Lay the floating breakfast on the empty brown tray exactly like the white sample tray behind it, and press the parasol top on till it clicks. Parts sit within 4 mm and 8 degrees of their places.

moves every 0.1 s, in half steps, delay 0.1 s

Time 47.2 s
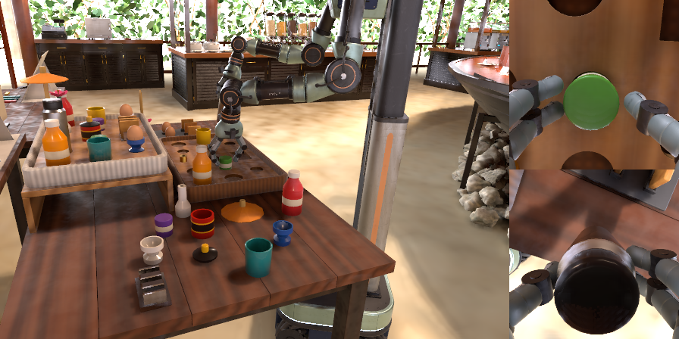C521 R472581673475596491427487567047t500468645i512532646m488532646e565530665 L479607545490597524593501537054t500536646i512465647m488465647e563534520

R574454435505464497500 L506422487500496500500
R574458433505464497500 L513416466502488501500
R574460433505464497500 L522426442502478501500t500501500
R571464436504464493500 L526450418504470501500
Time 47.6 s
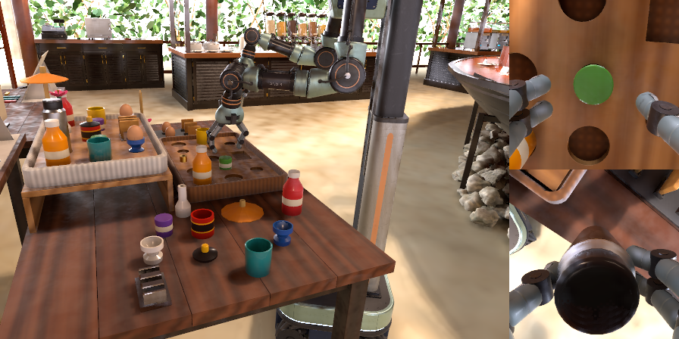C521 R486572660477597489413485546047t500468645i512532646m488532646e577534658 L480593542489597523592501540069t500543645i512457647m488458647e566534515

R563470443500468485500 L526470404504464501500
R553478450499472479500 L520488396504464501500
R545486456498476479500 L514500394504464501500
R536496466498480483500 L508508394503462503500
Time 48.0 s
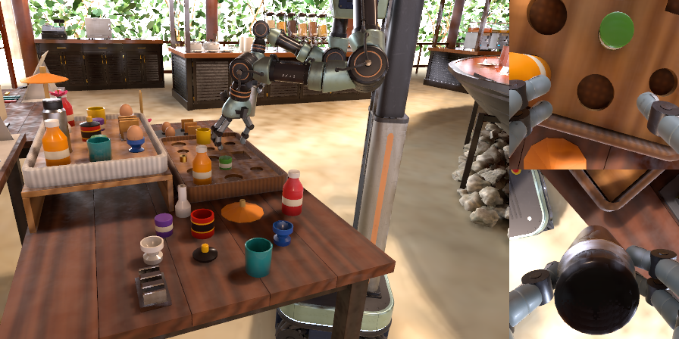C521 R500567648489598486403492525047t500468645i512532646m488532646e581535646 L485586523483596522580501560070t500544645i512457647m488457646e572525490

R524508480498486491500 L504514395501462502500
R515512490 L499518396501464502500
L493522395501466502500
L489522395501466502500
